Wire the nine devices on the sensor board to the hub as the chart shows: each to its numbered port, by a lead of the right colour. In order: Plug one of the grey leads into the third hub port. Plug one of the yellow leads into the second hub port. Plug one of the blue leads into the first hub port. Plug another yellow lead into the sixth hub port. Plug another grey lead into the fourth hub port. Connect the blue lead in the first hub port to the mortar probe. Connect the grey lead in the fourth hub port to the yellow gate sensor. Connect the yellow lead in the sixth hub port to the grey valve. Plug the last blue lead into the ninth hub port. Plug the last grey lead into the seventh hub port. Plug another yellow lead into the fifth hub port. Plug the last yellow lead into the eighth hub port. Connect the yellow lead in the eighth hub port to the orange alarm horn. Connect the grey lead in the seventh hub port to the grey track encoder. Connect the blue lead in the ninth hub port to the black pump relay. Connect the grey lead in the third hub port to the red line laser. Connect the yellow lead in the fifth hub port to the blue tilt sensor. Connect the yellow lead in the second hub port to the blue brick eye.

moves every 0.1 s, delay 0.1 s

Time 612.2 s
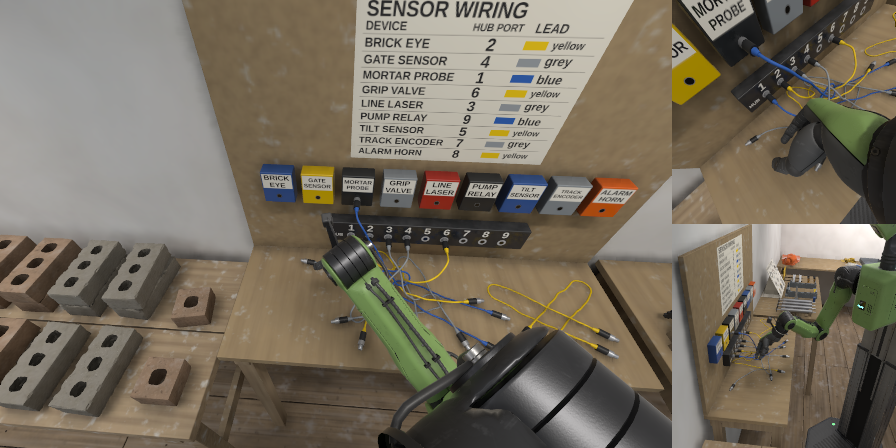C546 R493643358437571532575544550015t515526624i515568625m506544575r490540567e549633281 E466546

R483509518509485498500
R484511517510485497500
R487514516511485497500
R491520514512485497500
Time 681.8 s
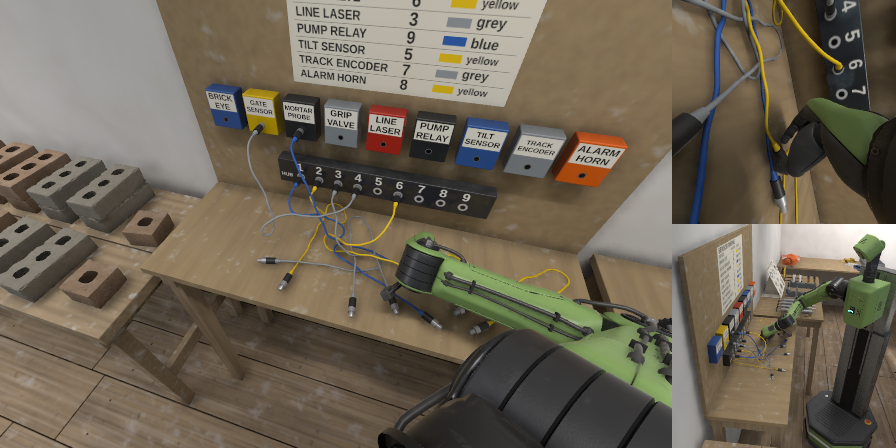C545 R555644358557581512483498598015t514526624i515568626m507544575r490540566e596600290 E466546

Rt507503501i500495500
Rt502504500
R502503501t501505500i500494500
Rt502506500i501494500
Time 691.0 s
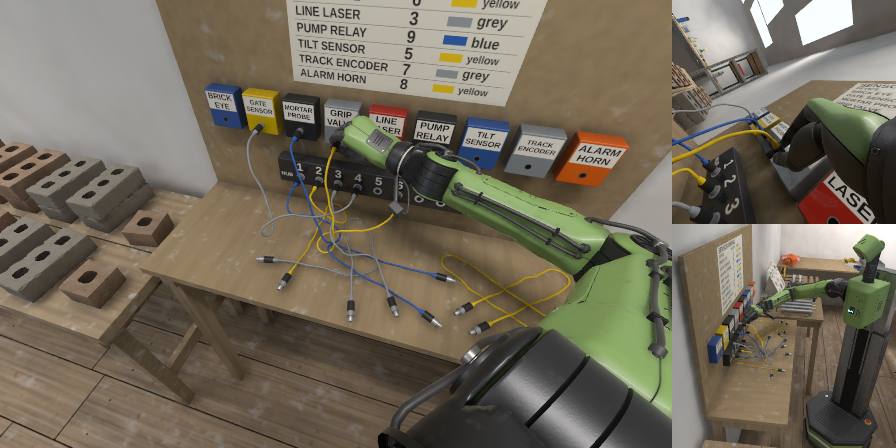C546 R501586393451550572436424509003t516533624i516558626m507545563r490543555e595582308 E466546

R502500503500499502500
R502501505501500503500
R502501505
R503501505501500502500t503521492i504480492
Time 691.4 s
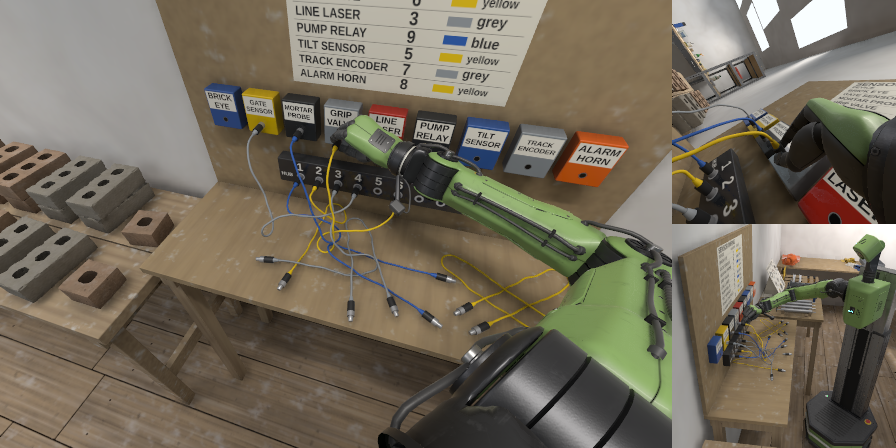C546 R501586394448547571438422508003t515533624i516558626m507545563r490543555e594584308 E466546

Rt502524491i504477490
Rt502527489i505473488
Rt502531486i503470485
R501501503t502534484i504467483
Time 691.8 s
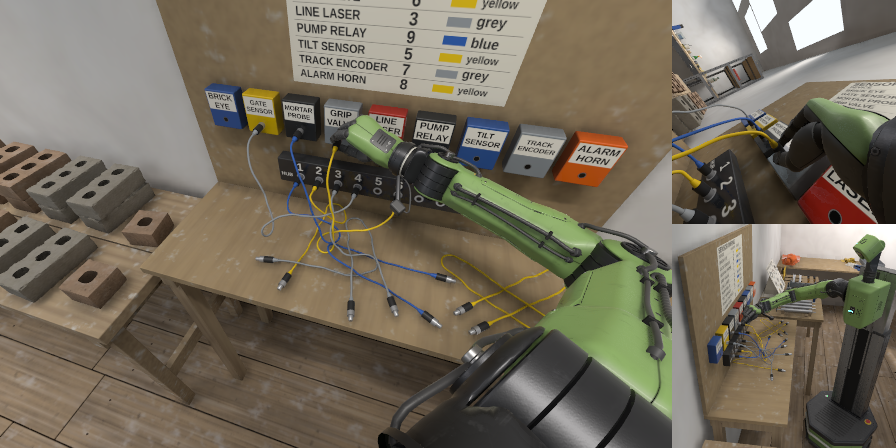C545 R502586395447546571439421507003t516534624i517558626m507545563r490543555e593585309 E466546

Rt503537481i507465480
hold
Rt503536482
hold
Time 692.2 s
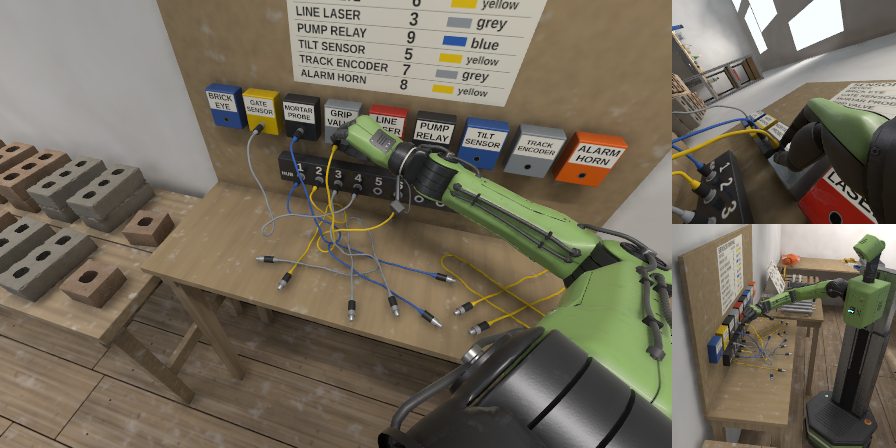C545 R502586395447546572439421507002t516534624i516558626m507545563r490543555e593586309 E466546

hold
hold
hold
hold
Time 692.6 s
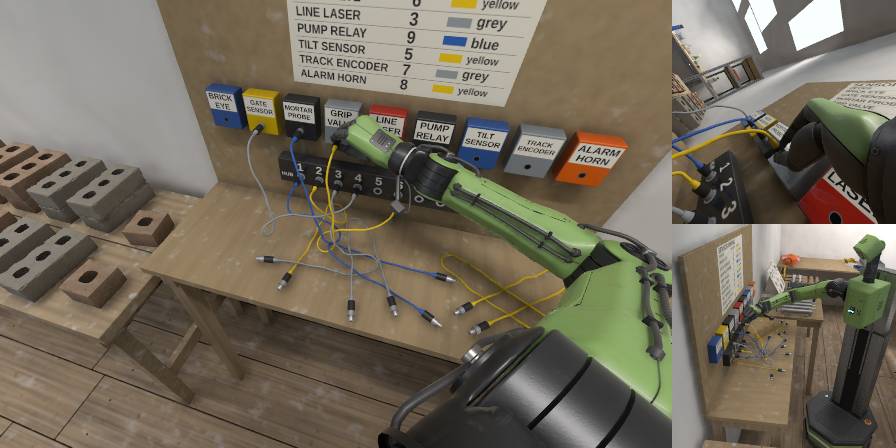C545 R502586395447546572439421506002t516534624i516558626m507545563r490543555e594586309 E466546

hold
hold
hold
hold
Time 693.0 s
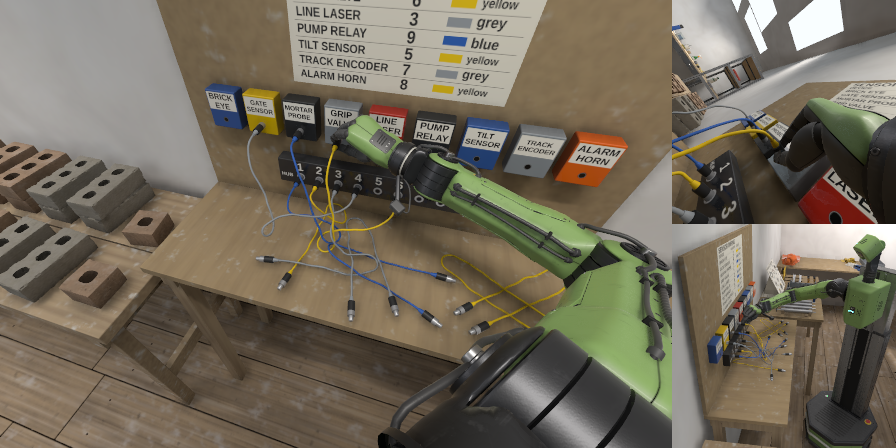C545 R502586395447546572439421506002t516534624i516558626m507545563r490543555e594586309 E466546

hold
R501502501498502499500
R500502498496502498500
R500502498494502499500
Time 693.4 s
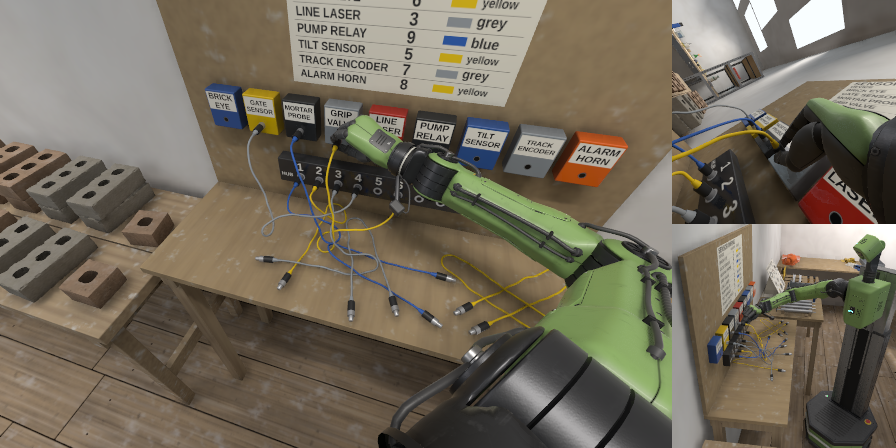C546 R502586394449548571439421509002t514534624i516558626m507545563r490543555e594585309 E466546

R500501498494502501500t504533484i506467483
R500500500497501502500t504525490i504474489m500500499r500501500
R501500502499500502500t505517494i503482493
Rt507517495
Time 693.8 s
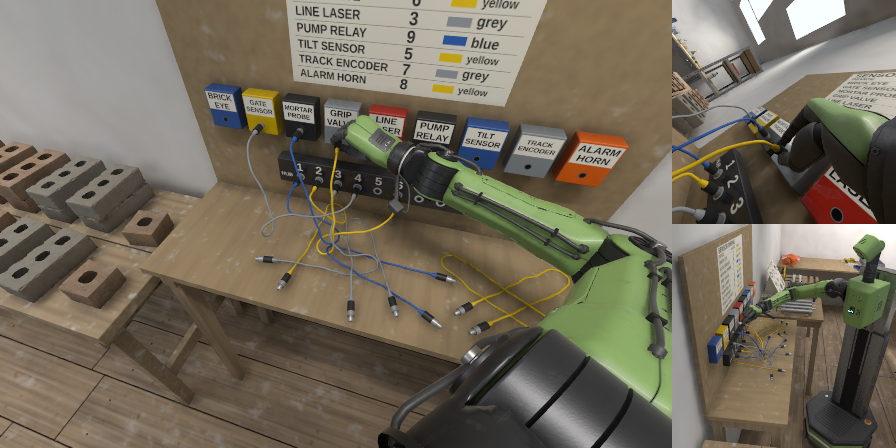C546 R502587394449551569440421515001t509535623i518558626m507545562r490543555e595583309 E466546

Rt508519494i502480492
R500500501t508523491i502477490
Rt508522492i500479491
Rt508518494i498483493
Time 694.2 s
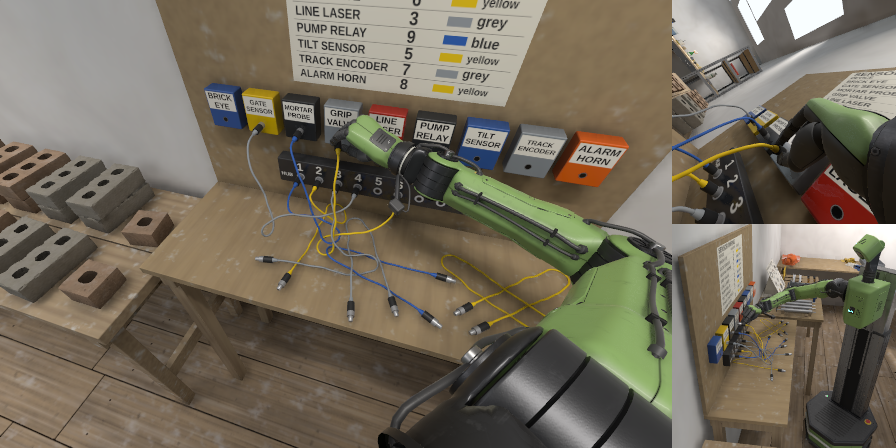C546 R502587394449551569441421515001t510535624i520557626m507545562r490544555e595583308 E466546

Rt509517494i497482492
Rt510515495i492482492r500499500
Rt511516495i498480492m500500501
Rt511521492i502478491
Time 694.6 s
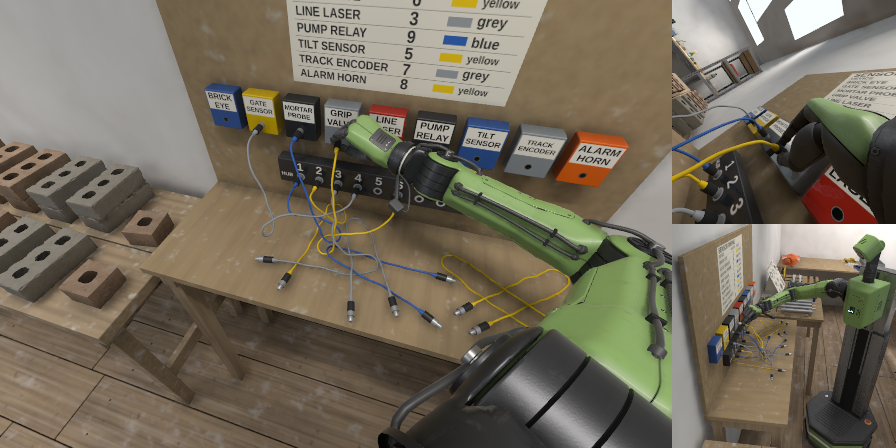C546 R502587394449551569441421515003t514534624i516558626m507545562r490543555e595583308 E466546

Rt507519493i503483494
Rt505521492i503481493
Rt504524491i504478491
Rt502519493i503482493
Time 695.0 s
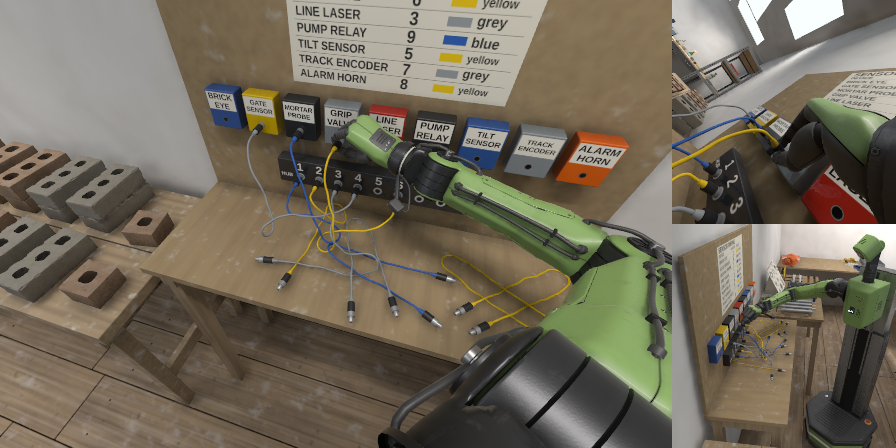C546 R502587394449551569441421515003t518534624i516558626m507545563r490543555e595583308 E466546

hold
hold
hold
Rt501518493
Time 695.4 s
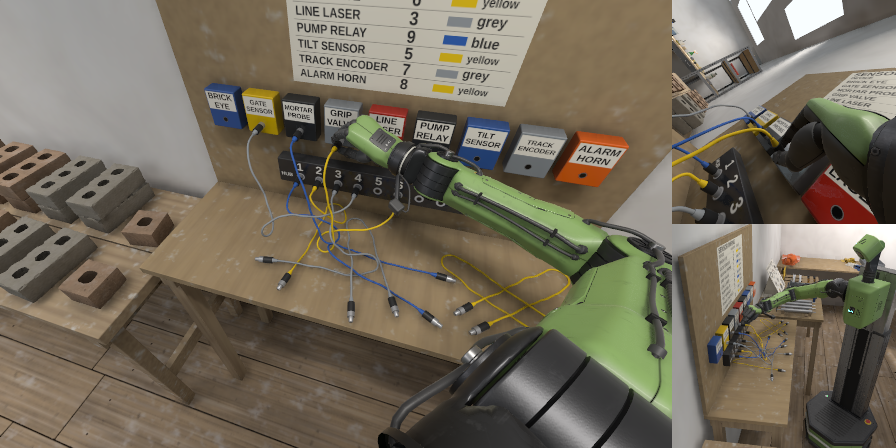C546 R502587394449551569441421515003t517534624i516559626m507545563r490543555e595583308 E466546

R498499498499501500500
R497498495497502500500
R496498494494504501500
R497498496492505504500
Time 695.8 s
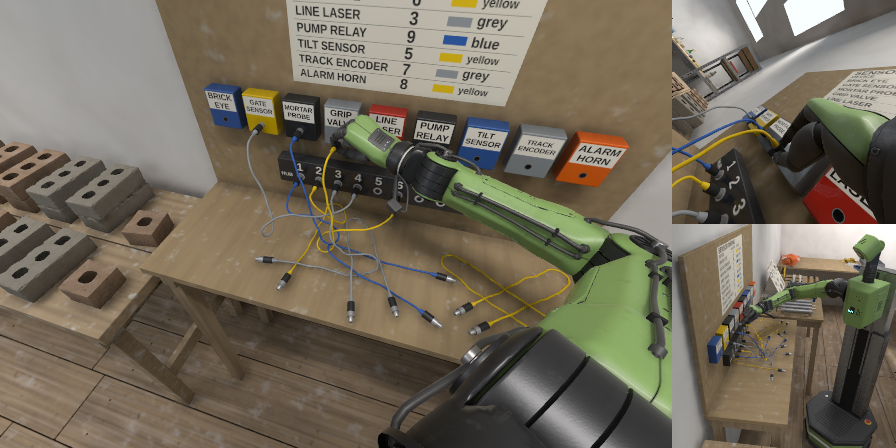C546 R501586392451554568442421521003t516534624i516558626m507545563r490543555e595582308 E466546

R499499499492504506500
R499499500493503506500
R500499501495503505500
R500499502498501503500t501518494
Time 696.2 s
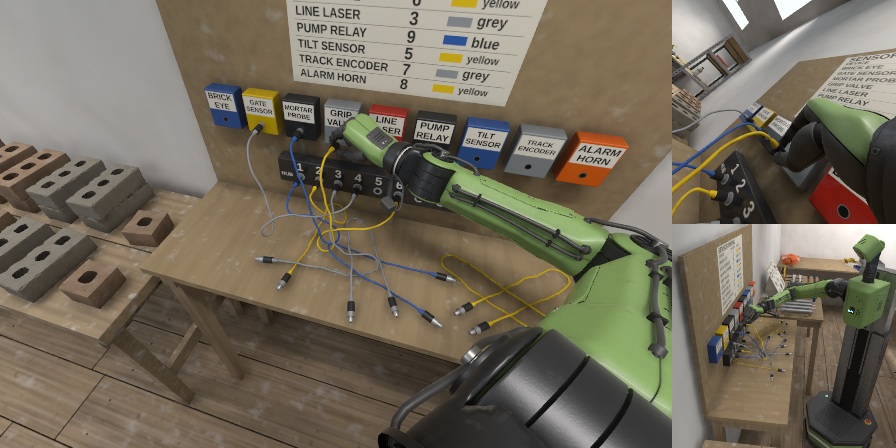C546 R501586392450557565449420531003t516534624i516558626m507545563r490543555e595582308 E466546

R500499502500500502500
hold
hold
Rt503519494
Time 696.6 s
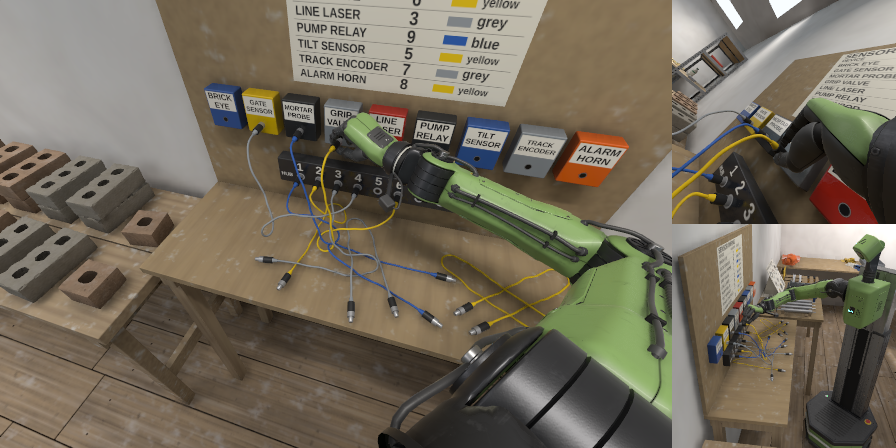C546 R501586393449556565451419532003t514534624i516558626m507545563r490543555e594583308 E466546

R500500500
hold
hold
hold
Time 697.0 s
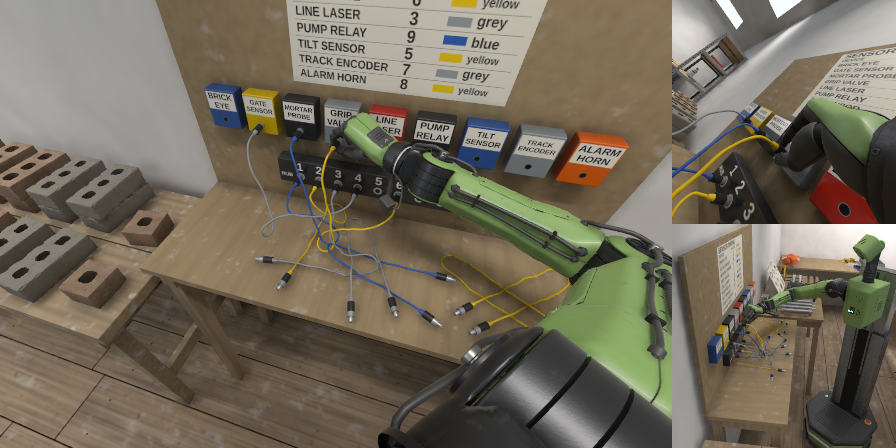C546 R501586393449556565451419532003t513534624i516558626m507545563r490543555e594584308 E466546

hold
hold
hold
hold
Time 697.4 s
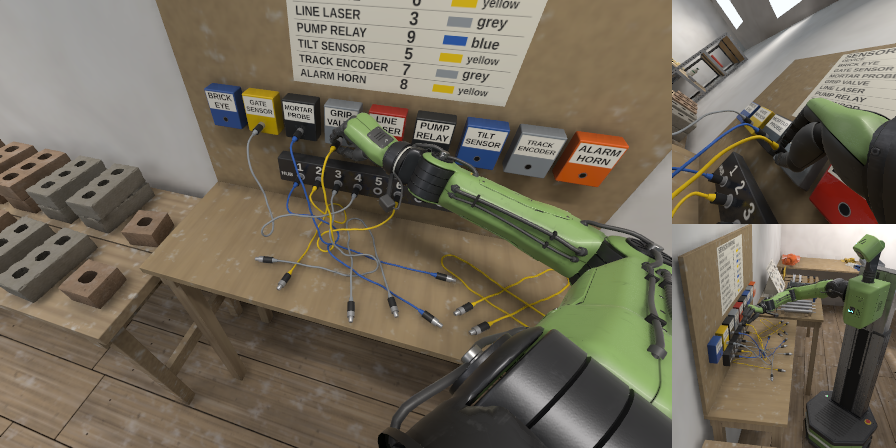C546 R501586393449556565451419532003t513534624i516558626m507545563r490543555e594584308 E466546

hold
hold
hold
hold
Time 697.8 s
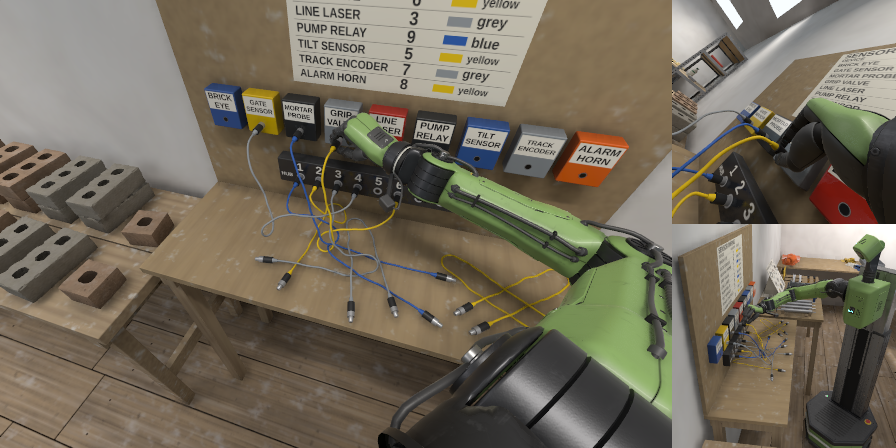C546 R501586393449556565451419532003t513534624i516558626m507545563r490543555e594584308 E466546

hold
R501500501503496499500
R502501502505492499500
R503501503504494500500t505521493i503481493
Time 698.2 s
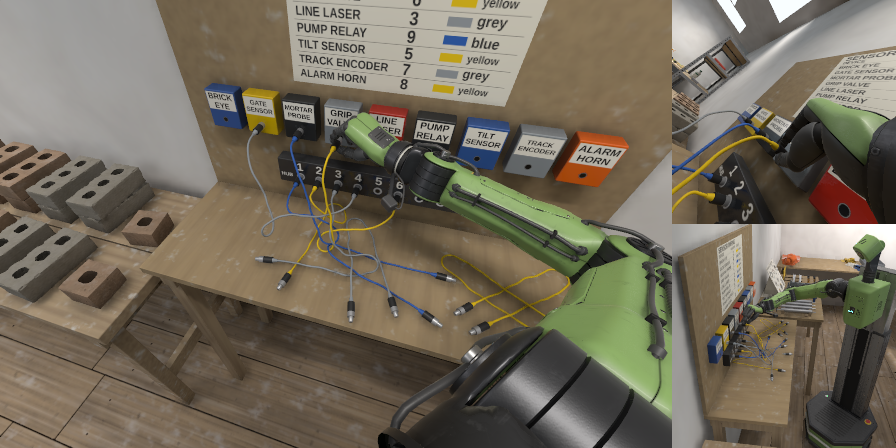C546 R501586393447555565449418528003t513534624i516558626m507545563r490543555e594583309 E466546

R502500504502497502500t506524491i504477491
R502500504501499502500t506523491i504479491
R502501505501500502500t505520492i504480492
Rt503519493i501482493
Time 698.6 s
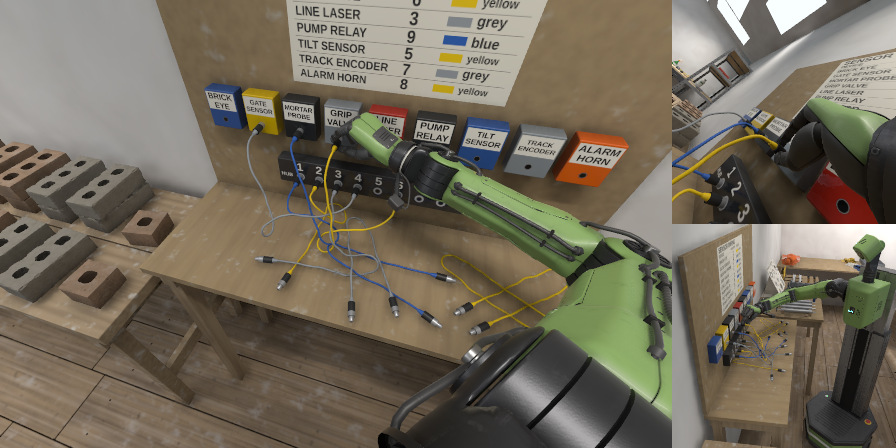C546 R502586395443551564450416522002t515534624i519558626m507545563r490543555e593585309 E466546

Rt503522492i500478491
Rt503526490i501475489
Rt504529487i501472486
Rt504533485i498469484
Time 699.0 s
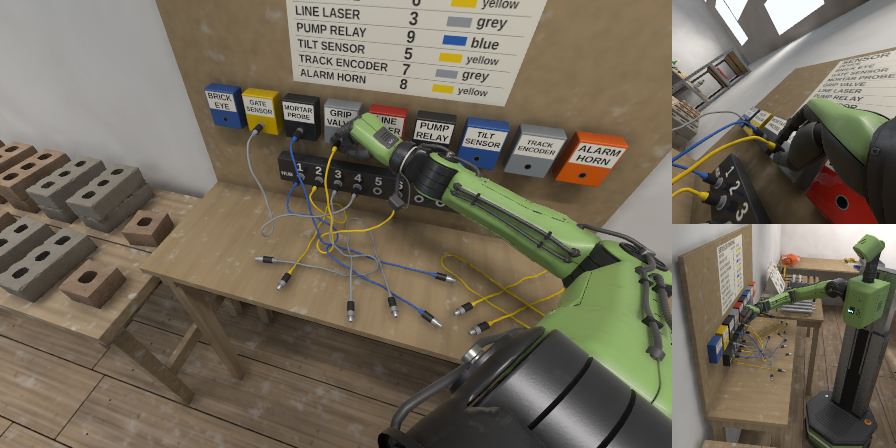C546 R502586395443551564450416522002t515534624i521558627m507545563r490543555e593586308 E466546

R500500501t507535483i504466482
Rt508537481i506465481
hold
hold
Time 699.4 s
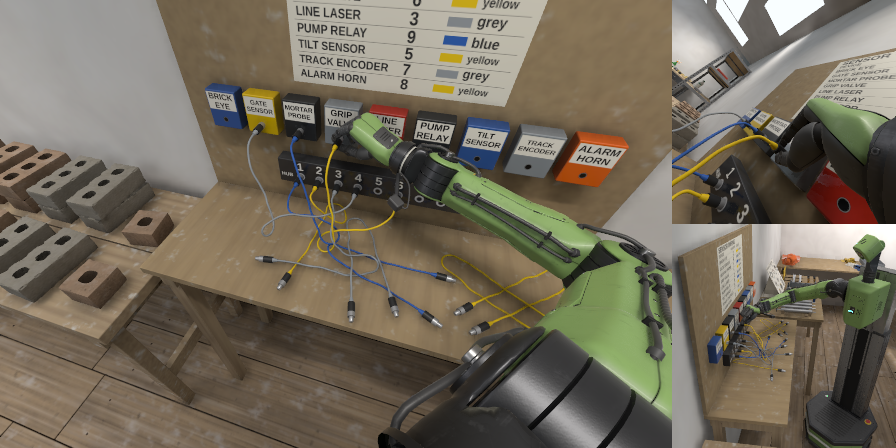C546 R502586395442551564450416522002t514535624i517558626m507545563r490543555e593586308 E466546

hold
hold
hold
hold
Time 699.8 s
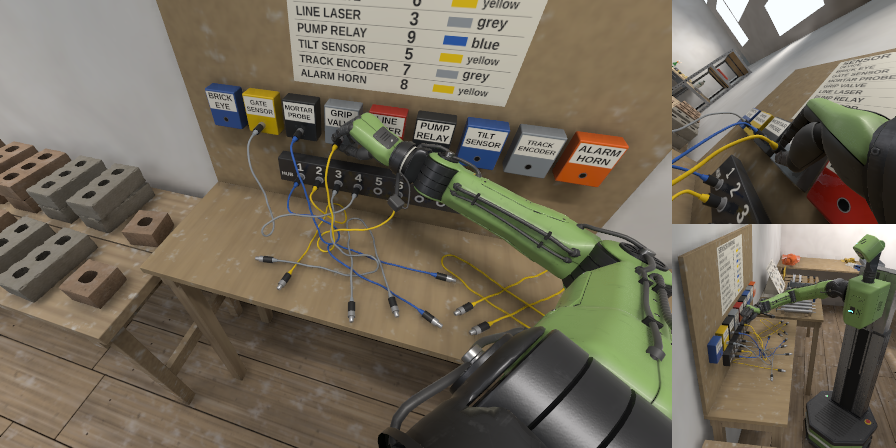C546 R502586395442551564450416522001t514535624i516558626m507545563r490543555e593586309 E466546

hold
hold
hold
hold
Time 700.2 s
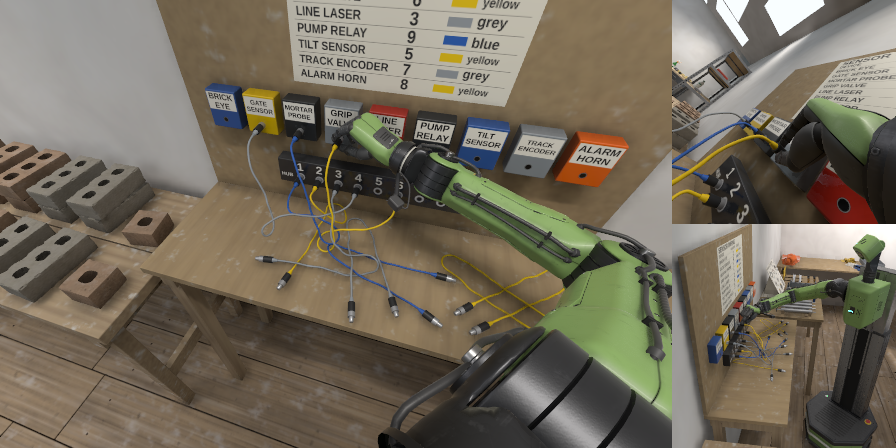C546 R502586395442551564450416522001t514535624i516558626m507545563r490543555e593586309 E466546

R503501505500501501500
R505502508501501502500t509537481i507464480
R506504511501501503500
R507505512501502503500
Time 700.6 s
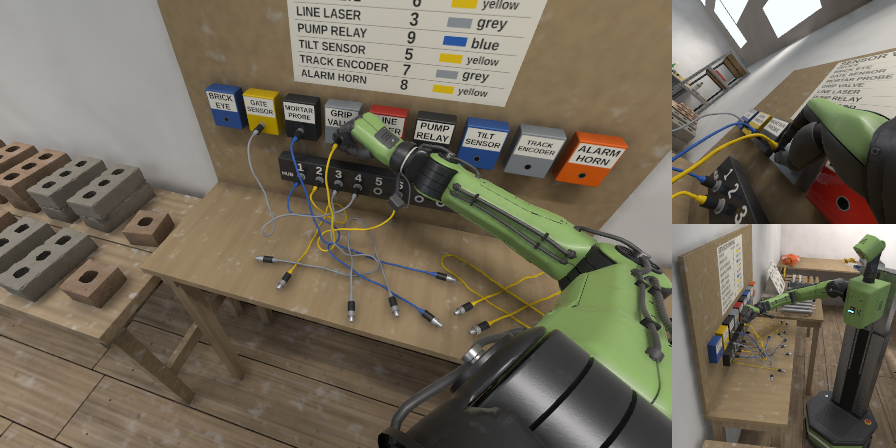C545 R502586397441549564452415521002t515535624i516558626m507545563r490543555e593587309 E466546

R508507513500502503500
R508507514500502502500
Rt500535482i507462478
R505508510
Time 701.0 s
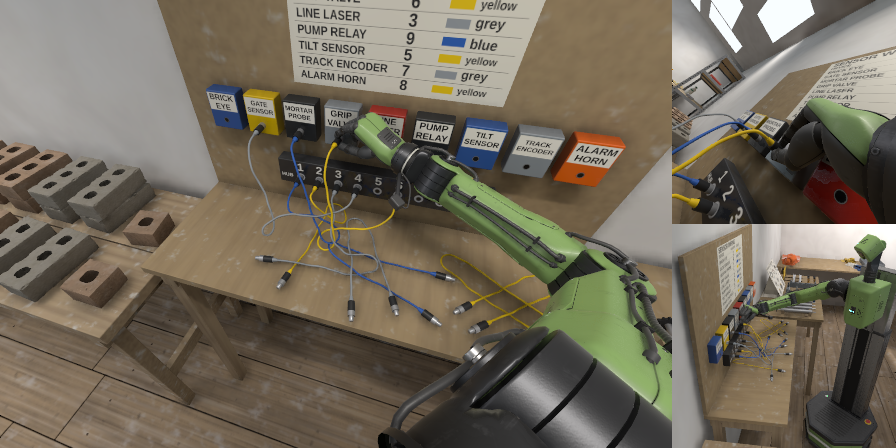C545 R503586399439545565456412519001t521535624i516557626m507545563r490543555e590591310 E466546

R503506507498502499500
R500503502497502497500
R499502499497502496500
R498501498498501497500
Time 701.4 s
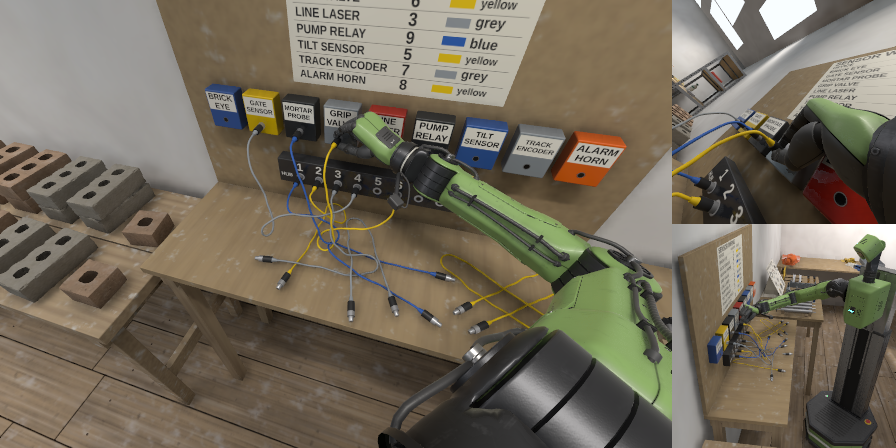C545 R503586398441548565453414521001t520535624i516558626m507545563r490543555e591589309 E466546

R499501498
R499501499499500499500e501496500
R499502499
R499501499
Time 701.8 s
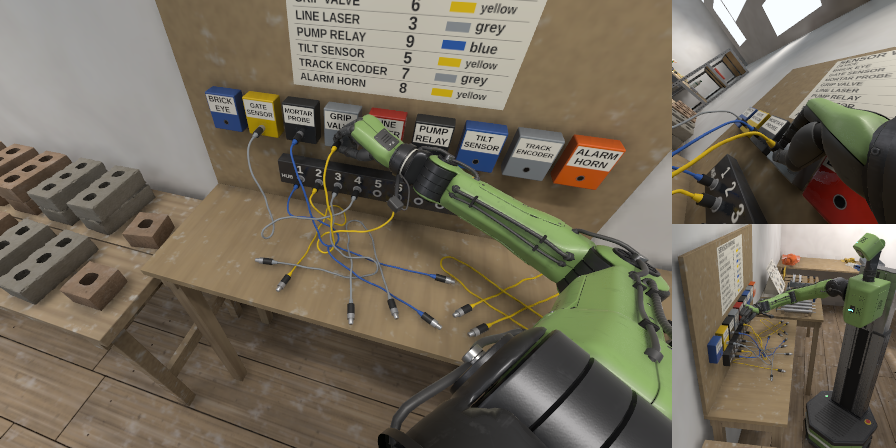C546 R503586397442550565452415522001t517536624i516558626m507545563r490543555e592587309 E466546

hold
Rt504535482
hold
hold
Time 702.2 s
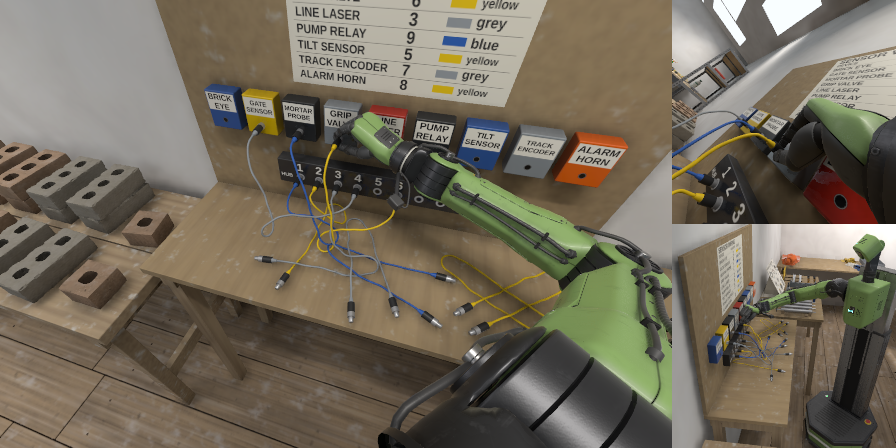C546 R503586397442550565452415522001t517535624i516558626m507545563r490543555e592587308 E466546

hold
hold
hold
Rt505535482
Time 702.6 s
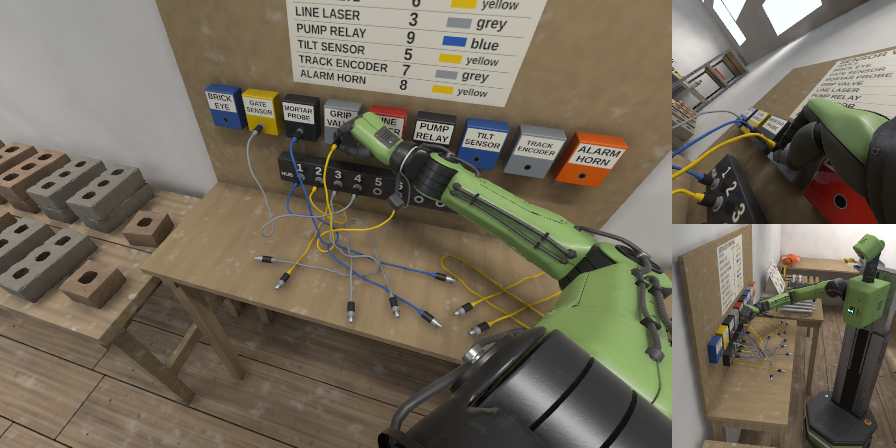C546 R503586397442550565452415522001t517535624i516558626m507545563r490543555e592587308 E466546

hold
hold
hold
hold
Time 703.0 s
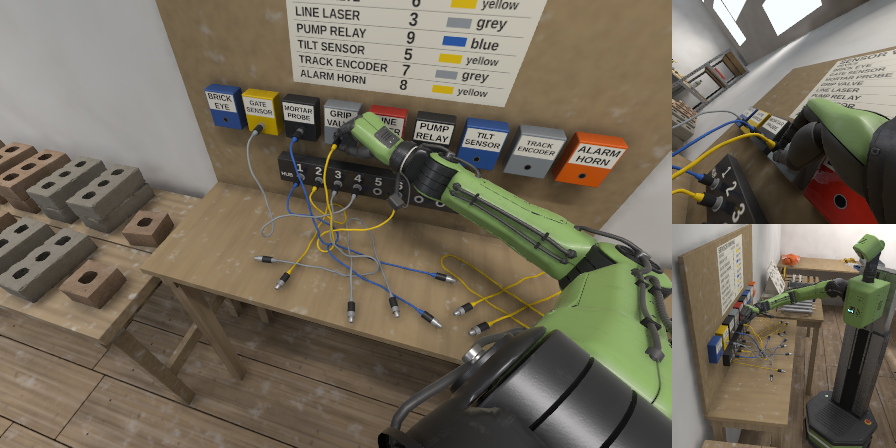C546 R503586397442550565452415522001t518535624i516558626m507545563r490543555e592587308 E466546

Rt505534483i507464480
Rt502517494i503481493
Rt500499500i500501500
Rt500498500i500502500
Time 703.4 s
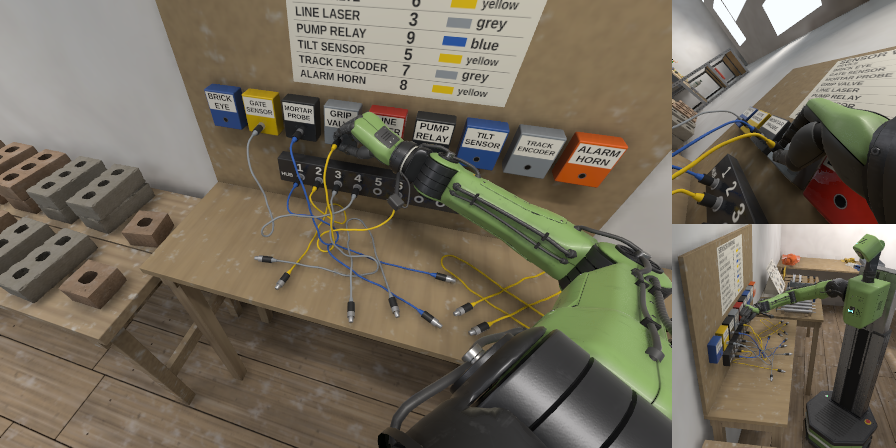C546 R503586397442550565452415522002t518535624i516558626m507545563r490543555e592587308 E466546

Rt500498500i500502500
Rt501497500i500503500
Rt500493500i500507499m500499503r500499503
Rt498494500i499506499m500498504r500499505
